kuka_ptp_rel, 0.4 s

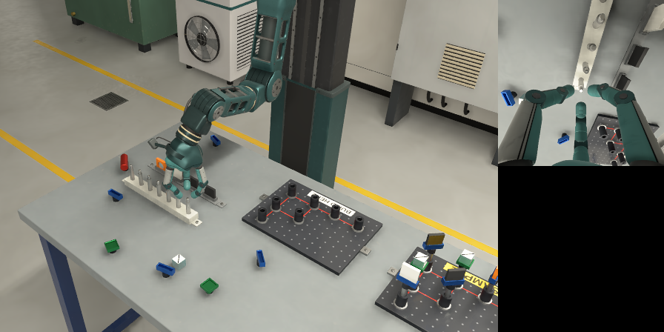R joints -7 5 104 -15 -71 -157, 466 20 948, 0 0 -100, -96 27 0, 26, tips 0 -21 152, 18 11 153, -18 11 153. Torso joints 832. Base. Camera 1156 784 1768, -63 -51 -59, -64 77 2

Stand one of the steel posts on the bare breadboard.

PTP_REL {A1 0.03, A2 -0.06, A3 -0.33, A4 -0.01, A5 0.38, A6 0.07}
GRIP(26.1)
